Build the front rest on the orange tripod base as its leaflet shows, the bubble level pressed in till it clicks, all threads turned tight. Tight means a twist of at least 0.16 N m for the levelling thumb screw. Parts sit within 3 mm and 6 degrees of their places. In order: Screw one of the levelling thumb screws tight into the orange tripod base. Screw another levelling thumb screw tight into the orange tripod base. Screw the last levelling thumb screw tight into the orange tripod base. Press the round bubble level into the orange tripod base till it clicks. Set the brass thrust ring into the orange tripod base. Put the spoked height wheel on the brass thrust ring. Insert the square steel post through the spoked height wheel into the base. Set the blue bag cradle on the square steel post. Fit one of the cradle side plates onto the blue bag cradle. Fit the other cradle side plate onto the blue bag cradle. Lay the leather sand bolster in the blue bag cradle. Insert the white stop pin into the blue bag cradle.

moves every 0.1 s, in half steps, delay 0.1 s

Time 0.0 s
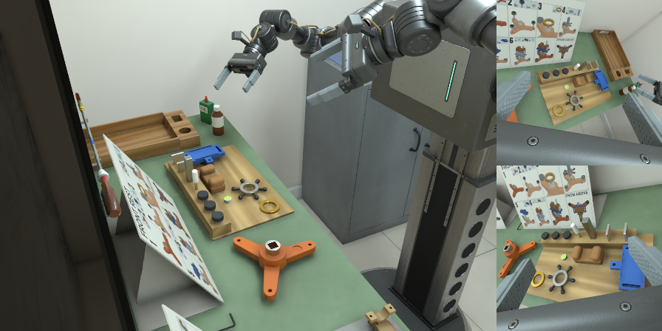C534 R482645570451545426425520563110e557642657 L529592466424556532513466593110e604564389

hold
R500496500 L500496500
R500484500e500484500 L500484500e500484500
R500468500e500468500 L500468500e500468500
R501454498e500456500 L501454498e500456500
R503446499e497450501 L503446499e502450501
R502444501e496448502 L503444499e502448501
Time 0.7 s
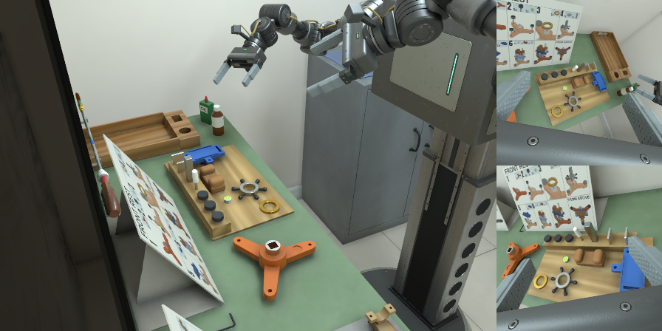C534 R482639570451545426425521563110e556636658 L529587466424556532513466593110e605559389

R500450500e499452502 L500450500e502452501
R500456500e500456500 L500456500e500456500
R500456500e500456500 L500456500e500456500
R500458500e500458500 L500460500e500458500
R500460500e500460500 L500460500e500460500
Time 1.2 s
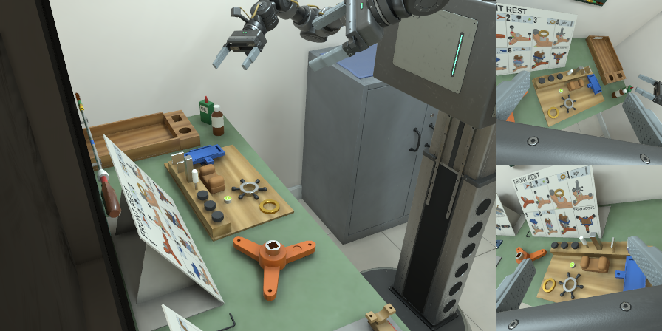C534 R482626570451545426425521563110e556624658 L529574466424556532513466593110e605546389

R500462500e501462498 L500462500e498462499
R500460500e501460498 L500460500e498460499
R500466500e506462499 L500466500e498462499
R500478500e506474499 L500478500e498472499
hold
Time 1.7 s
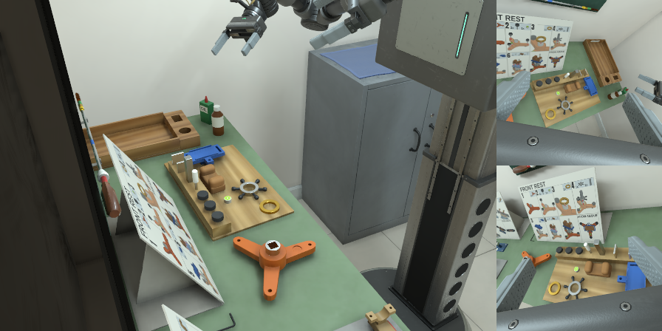C534 R482616570451545426425520563110e556613658 L529564466424556532513466593110e605536389

hold
hold
hold
hold
hold
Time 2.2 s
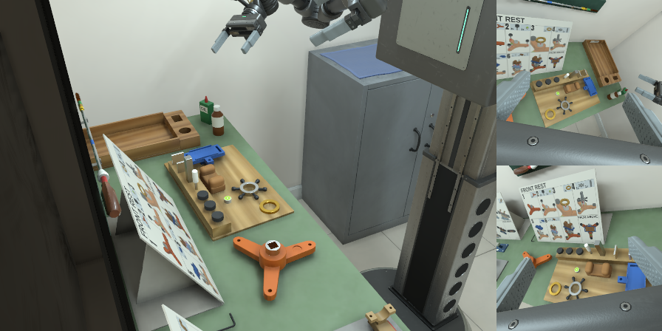C534 R482615571451545426425521563110e557612657 L529563466424556532513466593110e604535389

B500500508
B500500524
R500498496 L502498497 B500500542
B501500556
R503498492 B501500564
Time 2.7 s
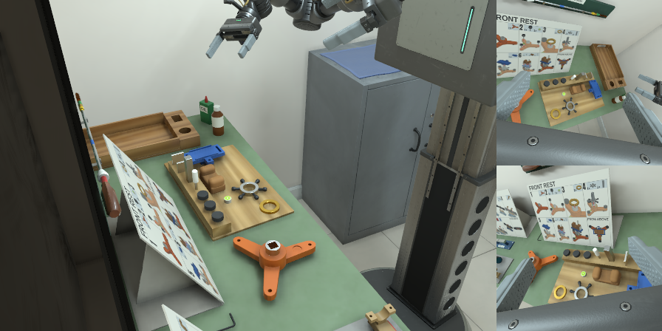C534 R479615558457545422420521556110e549612652 L535563458421556525505466594110e614534387

L503500495 B501500567
R501500498 B500500563
B500500554
B501500541
R500500504 B501500523
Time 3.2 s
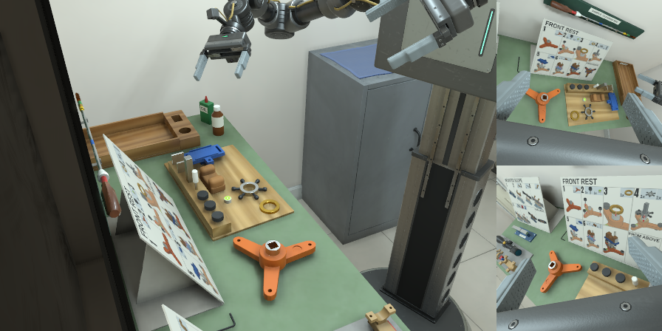C534 R477615521476545414409520537110e522612629 L554563437418556507484466593110e647535386

R498500503 L496500502 B504500506
R497500505 B514500495
L494500501 B530500490
B544499487
B549499486
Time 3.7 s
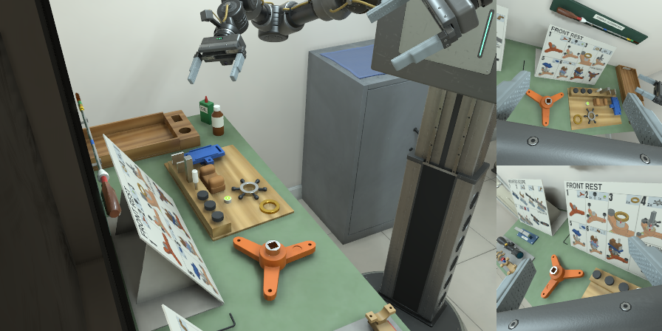C534 R474614517476545414409520535110e516612621 L552562433417556505483466593110e647534382

B546499488
B536500491
B520500494
hold
hold
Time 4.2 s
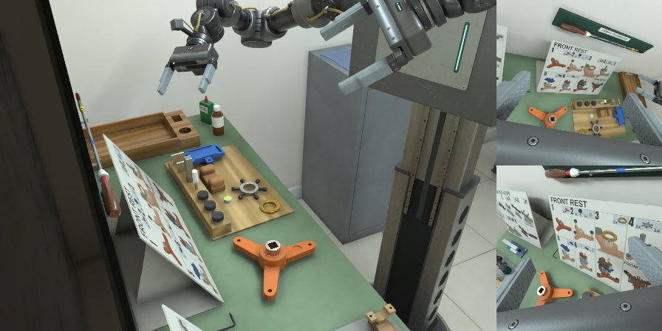C534 R456616505474546415410521539110e505612611 L530564418418557510487465593110e627535367

hold
hold
hold
hold
hold
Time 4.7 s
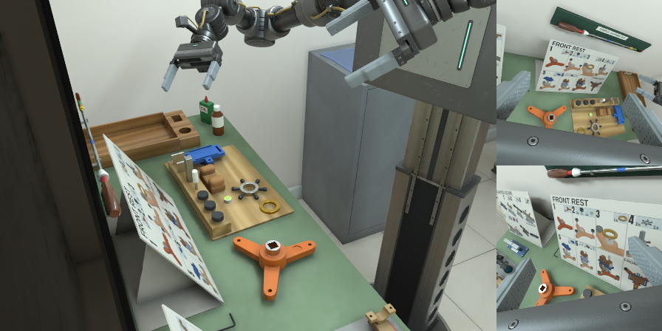C534 R458615507473546415410521539110e506612611 L532563419418556509487466593110e627534367

hold
hold
hold
R500502493504498500500
R502504489509496501500
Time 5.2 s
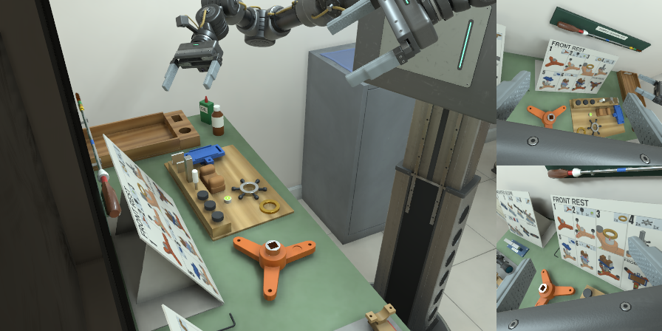C534 R458615507473545415410520539110e506612611 L533562420418556509487466593110e627534367

R503502492507496500500e484494492
Re492516483
Re495530478
R505506496506498499460e485512479
R511520483517492499460
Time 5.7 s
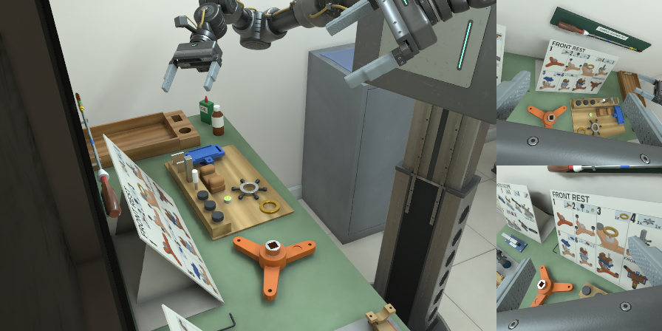C534 R459615506475549416410519538110e503613608 L533563420418556509487466593110e626534367

R516532475528486501460
R519542470535482501460
R521544471535482501460e436406485
R518542479531486501471e445428474
R516538482526488500500e452448464
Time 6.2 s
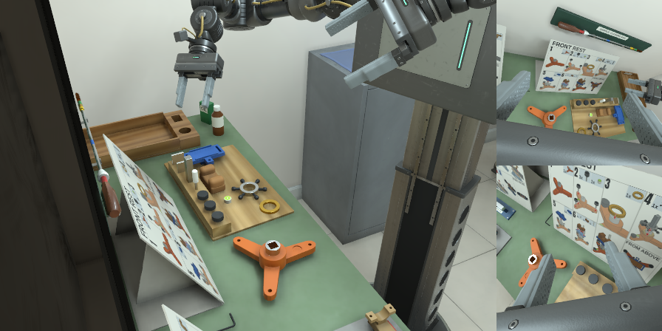C534 R463623500484567427405511531059e490598605 L532563420418556509487466593110e626534367

R514536483524488499500e455470455
R512538484526488500500
R515540481526488500500
R516544479526486500500e462530419
R517550477528484501500e461504420
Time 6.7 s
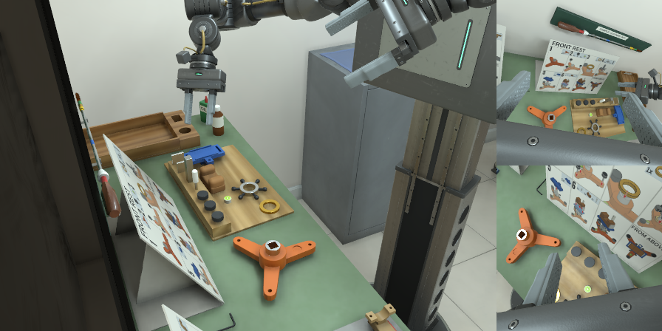C534 R466633495491582443403505523044e478594592 L533563420418556509487466593110e626534367

R520554477531484501500e458478421
R521560475533484500500e457464415
R520566477535484501500e460466406
R520576477537482502500e466472397
R520584477537482502500e474486388
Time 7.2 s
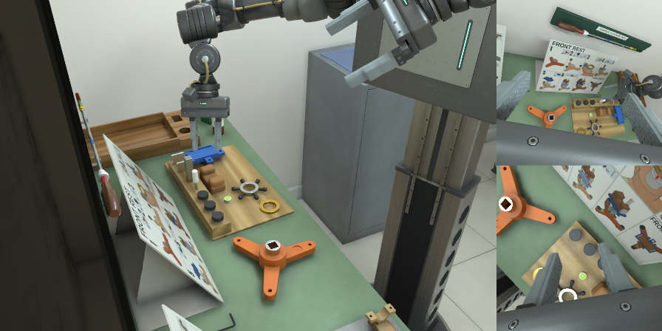C534 R471650488498595469400500508044e468590571 L533563420418556509487466593110e626534367

R520596477538482500500e482496384
R518604479533484500500e491502385
R514604483526488500500e498504404
R508596491518492502500e502504426
R505574496511494502500e503502450
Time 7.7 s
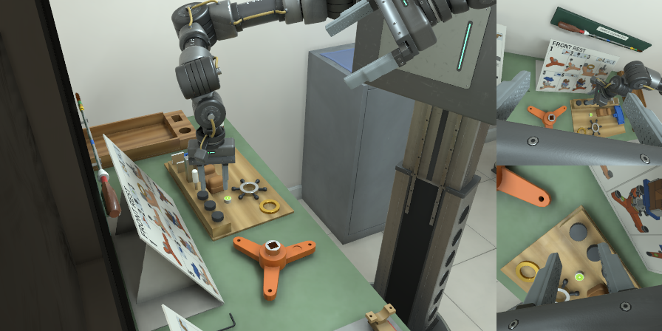C534 R475672483500600495400500495044e463589543 L533563420418556509487466593110e626535367

R502546501e502498475
R502520501e501500491
Re499498502
hold
hold
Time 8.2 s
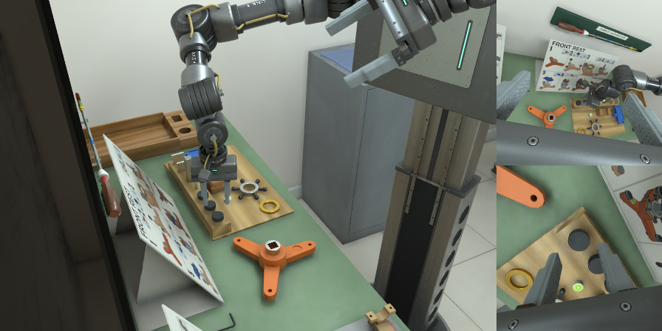C534 R475684482500600500400500492044e464589536 L533563420418556509487466593110e626535367

R500500500
R500506500
R502516501
R502530501
R500542500
R500548500
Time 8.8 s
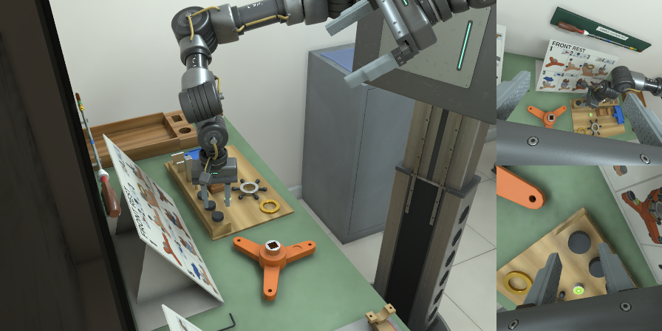C534 R475686482500600500400500492044e464591535 L533563420418556509487466593110e627535367

R502548501
R500536500
R500524500
R500510500
hold
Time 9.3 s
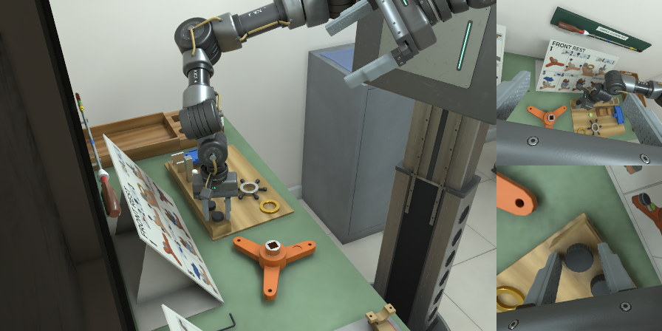C534 R475697482500600500400500492044e466597534 L533563420418556509487466593110e627535367

hold
R500500500500500500477
hold
hold
hold
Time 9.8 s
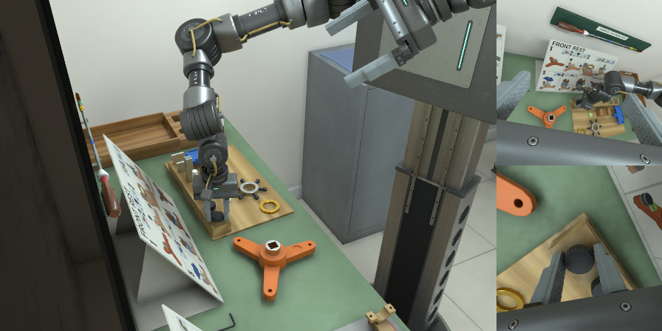C534 R475697482500600500400500492035e466597534 L533563420418556509487466593110e627535367

hold
hold
R500492500
R500480500
R500464500
R502452497
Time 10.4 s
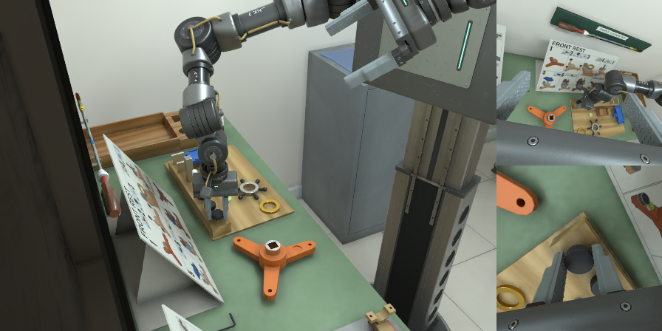C534 R475695482500600500400500492031e466596534 L532563420418556509487466593110e627535367

R515450476500490500500
R530458450500478500500
R542472430501468498500
R545486422501464498500
R547494419500462500500
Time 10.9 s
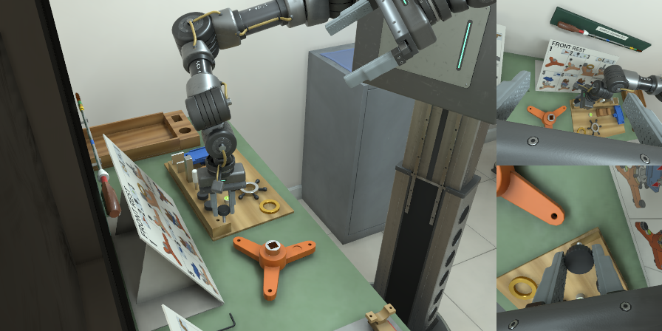C534 R481685472500600500403500476031e465591527 L533563420418556509487466593110e627535367

R549498420500462500500
R549500420500462500500
R549502420499462502500
R547504419499462502500
R547506419500462500500
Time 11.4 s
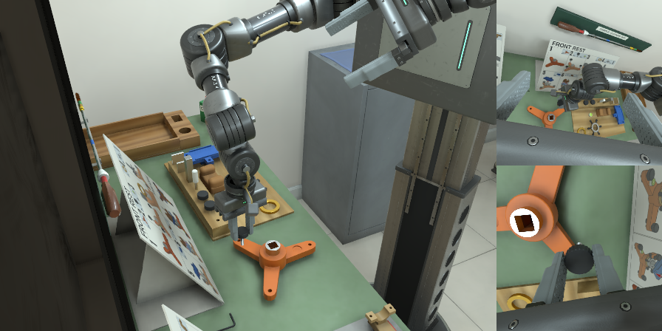C534 R493685451500600500417500445031e473592504 L532563420418556509487466593110e626534367

R547508419500462500500
R548510421499462502500
R546514425499464502500
R539518435500470500500
R530518453498478499500
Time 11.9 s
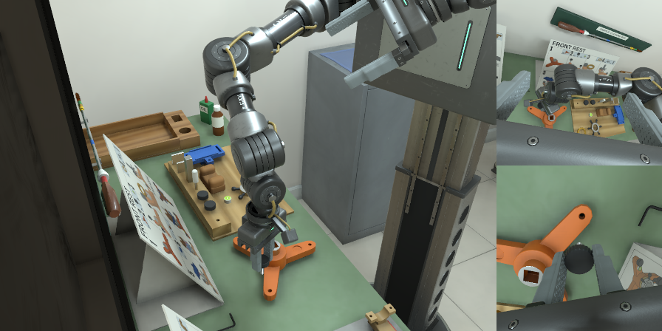C534 R505688430499600501439500421031e486592483 L533563420418556509487466593110e626534367

R517518473498486499500
R506512487
hold
hold
R501498503
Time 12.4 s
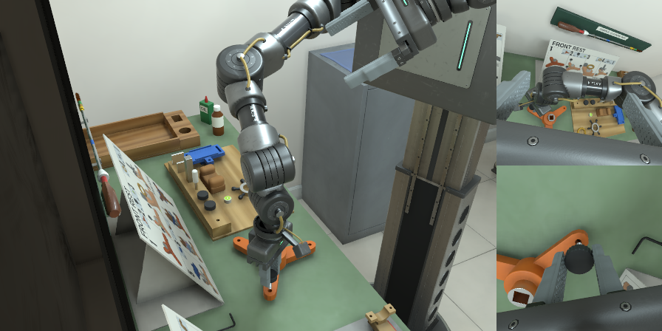C534 R508691425500600500446500416031e493594477 L532563420418556509487466593110e627534367

hold
hold
hold
R500502500
R500508500502500501500
R500512500
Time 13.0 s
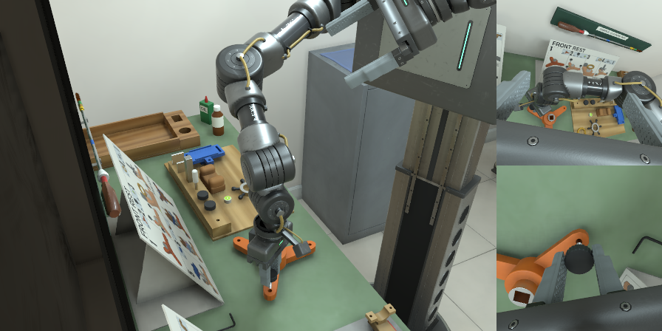C534 R508691425500600500446500416031e493594477 L533563420418556509487466593110e627535367

R502512501
R499510502
R499510502
R499512502
R500512500
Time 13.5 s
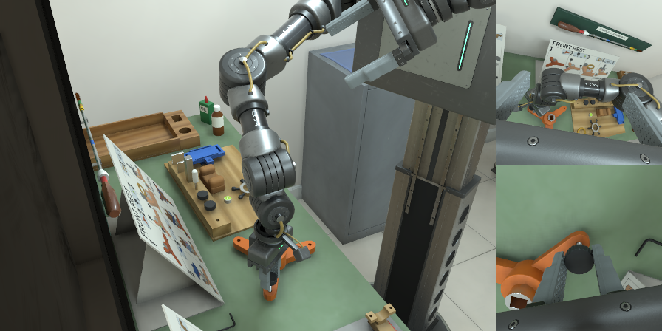C534 R508694425500600501446501416031e495596476 L533563420418556509487466593110e627535367

R501512498
R501510498
R502510501
R500510500
R500512500
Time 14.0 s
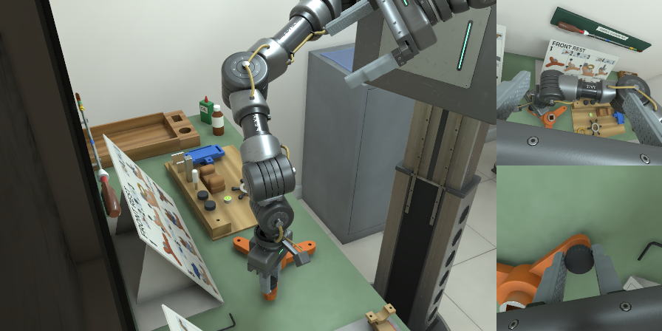C534 R508697425500600501446501416031e496598476 L533563420418556509487466593110e627535367

R500512500
R500510500
hold
R500500500
hold
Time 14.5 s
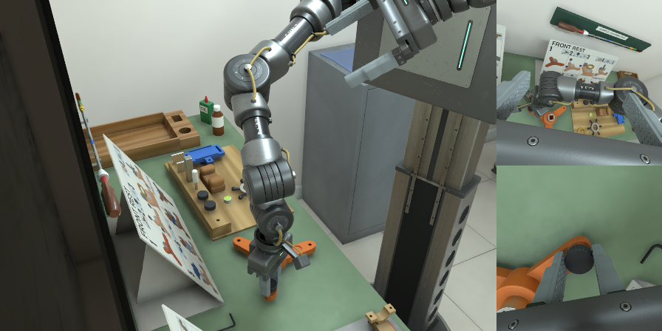C534 R508699425500600501446500416031e497599476 L533563420418556509487466593110e626534367

hold
hold
hold
hold
R500500500500544500500
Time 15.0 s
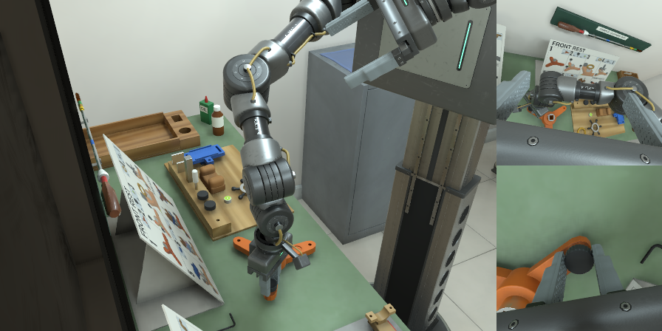C534 R508699425500600501446500416031e496599476 L533563420418556509487466593110e627535367

R500500500500590500500
R500500500500614500500
R500500500500618500500
R500500500500616500500
R500500500500616500500
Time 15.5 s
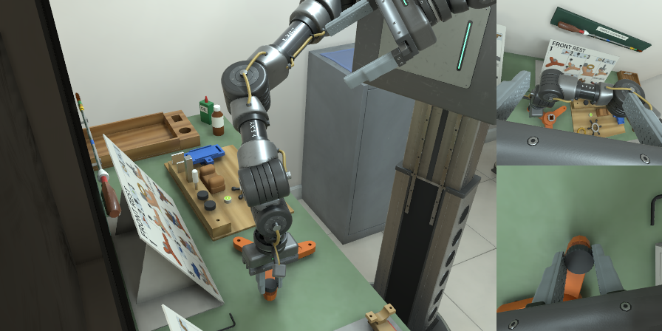C534 R508699425500600501404500471031e497604478 L532563420418556509487466593110e627535367

R502500501500616500500
R502500501500614500500
R502500501500614500500e502510504
R502500501500616500500e500500500
R503500499500618500500e498496499
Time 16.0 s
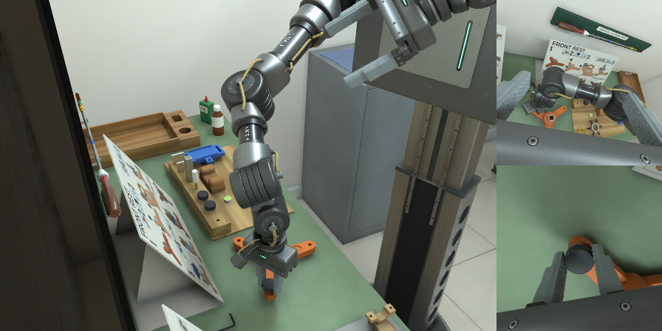C534 R508699425501600500425500566031e497609480 L532563420418556509487466593110e627534367

R503500499500616500500
R503500499500614500500e499502502
R503500499500616500500
R503500499500616500500e500500500
R503500499500616500500e500498500
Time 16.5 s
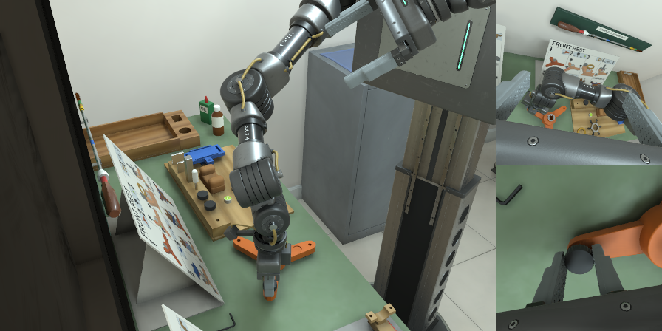C534 R508699425500600500508500600031e497610481 L532563420418556509487466593110e626535367

R501500498500616500500
R501500498500616500500e501502503
R501500498500616500500e498496499
R501500498500616500500e500498500
R501500498500616500500e501500503
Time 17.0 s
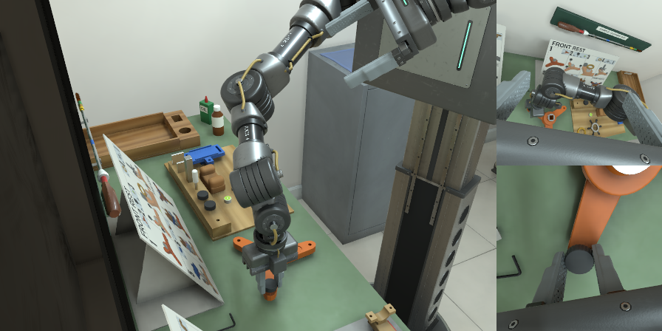C534 R508699425500600499594500535031e497610481 L533563420418556509487466593110e627535367

R501500498500610500500e501496498
R501500498500586500500
R500500500500558500500e500500500
R498500499500542500500
R498500499500538500500
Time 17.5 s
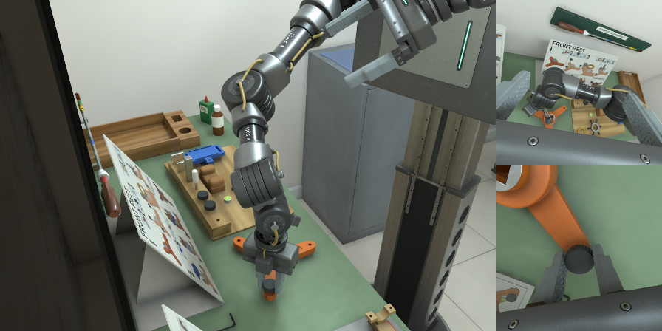C534 R508699425499600500589500455031e497610481 L533563420418556509487466593110e627535367

R498500499500538500500
R498500499500536500500
R498500499500524500500
hold
hold
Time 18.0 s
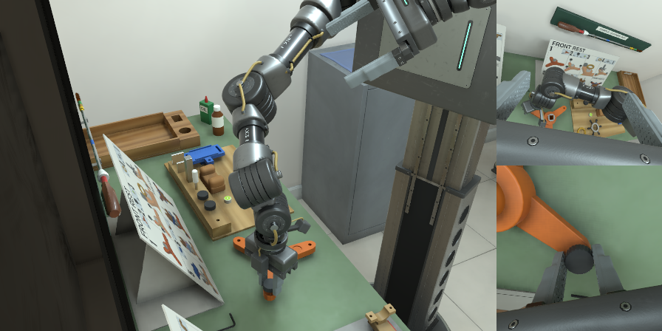C534 R508699425499600500572500430031e498611481 L533563420418556509487466593110e627535367

R498500499500476500510
R498500499500448500500
R498500499500418500500
R500500500500396500500
R502500501500384500500e491472492
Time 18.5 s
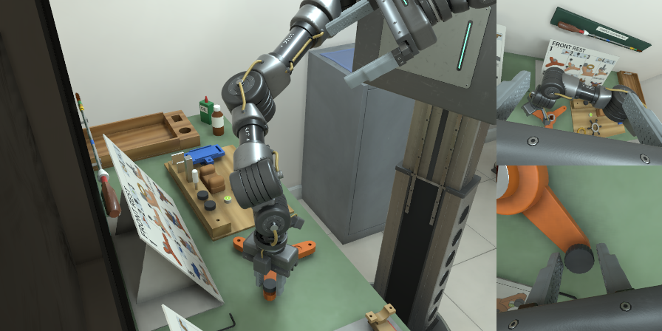C534 R508699425499600500585500448041e497610481 L533563420418556509487466593110e627535367

R502500501500382500500
R500498500500382500500
R500498500500382500500
R502500501500380500500
R500500500500382500500e499468487
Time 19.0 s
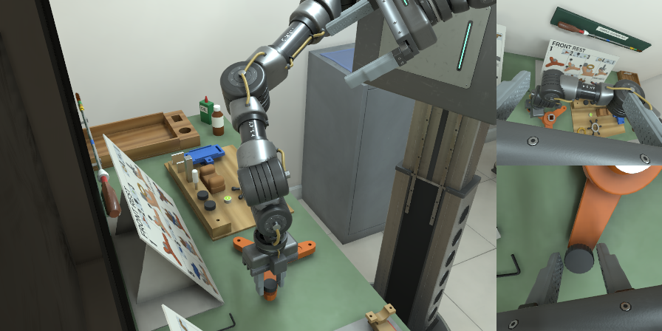C534 R508699425500600499584500555041e496603478 L533563420418556509487466593110e627535367

R500500500500382500500
R500498500500384500500
R502498501500382500500
R500500500500382500500e507466481
R499500502500382500500
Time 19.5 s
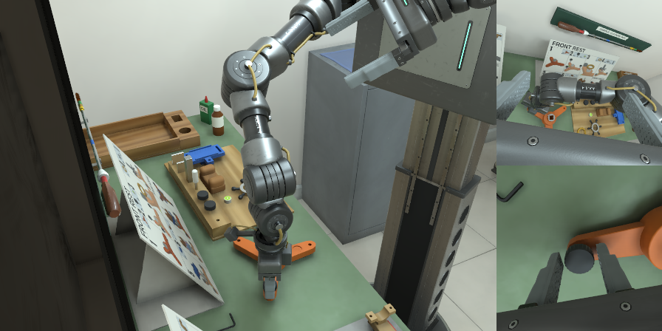C534 R508699425500600500505500600041e496596475 L533563420418556509487466593110e627535367

R499498502500382500500
R502498501500382500500e506482490
R500500500500382500500e505494496
R498500499500382500500e503502499
R499500502500382500500e501500498
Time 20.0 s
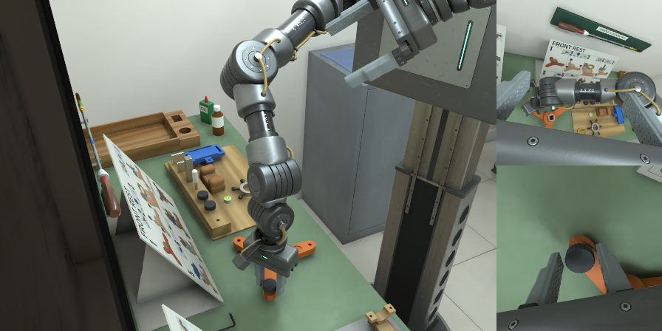C534 R508699425500600501411500545041e498590471 L533563420418556509487466593110e626534367

R500500500500382500500e500502500
R500500500500382500500e501498498
R500500500500382500500e500500500
R500498500500394500479e499500502
R500500500500452500500
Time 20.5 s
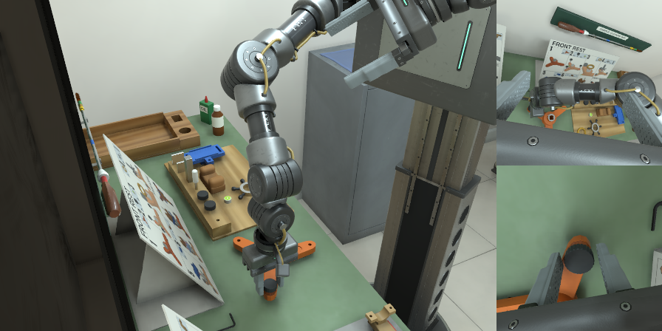C534 R508699425500600501416500445041e498590471 L533563420418556509487466593110e627535367

R500500500500520500500
R500502500500576500500
R500502500500604500500
R500502500500616500500
R500502500500620500500
